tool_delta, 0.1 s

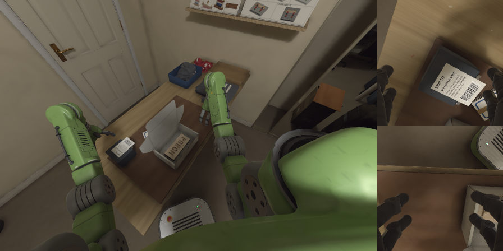R 120 592 500, 0 100 0, -50 0 -87, 86, tips 18 -51 147, 18 51 146, -18 52 146, -18 -51 146. L -447 597 303, 0 100 0, 14 0 99, 126, tips 18 74 147, 18 -74 147, -18 -74 147, -18 74 147. Base. Camera 1544, 0 81 59, 100 0 0

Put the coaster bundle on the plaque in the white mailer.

R500500500500500500501t500500500i500500500m500500500r500500500 L500500500500500500500 B499513488
